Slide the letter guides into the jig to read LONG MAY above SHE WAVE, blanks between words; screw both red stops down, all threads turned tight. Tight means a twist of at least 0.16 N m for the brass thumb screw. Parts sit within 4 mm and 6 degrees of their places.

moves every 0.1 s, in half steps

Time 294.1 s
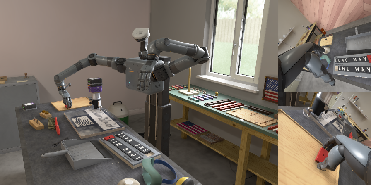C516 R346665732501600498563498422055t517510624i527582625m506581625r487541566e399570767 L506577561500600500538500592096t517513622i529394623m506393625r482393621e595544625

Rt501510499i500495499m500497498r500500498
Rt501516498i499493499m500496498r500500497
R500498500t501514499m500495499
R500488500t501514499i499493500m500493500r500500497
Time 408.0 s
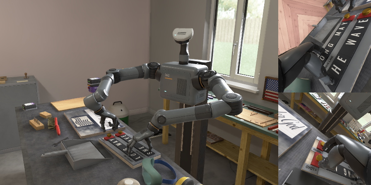C516 R455649579501600500587500550042t516517623i526576625m506576625r487540566e454582645 L500660535498600499599502516096t518509622i529394623m506393625r482393621e610590522

R497510498t501503500i500498500m500498500
R496516499t501516497i499492499m500492498r500500499
R496522499t500503500i500499500m500498500r500500501
R497526498t501514497i499492499m500492498r500500499
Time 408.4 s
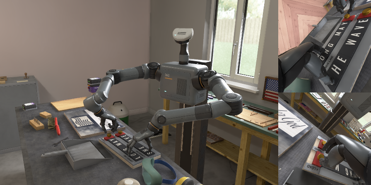C516 R455653579501600500587499550030t517526623i526572624m506571624r487540566e455584645 L500660535498600499599502516096t518509622i529394623m506393625r482393621e610590522

R498528499t500494501i500502500m500502501r500500501
R498526499
R498518499
R498510496
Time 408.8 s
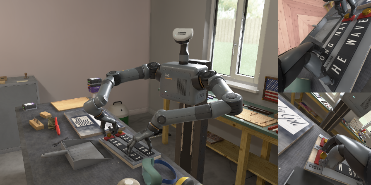C516 R455657579501600500587500550035t517521623i526573624m506573625r487540567e455586644 L500660535498600499599502516096t518509622i529394623m506393625r482393621e610590522

R498506496
R498504499
hold
hold
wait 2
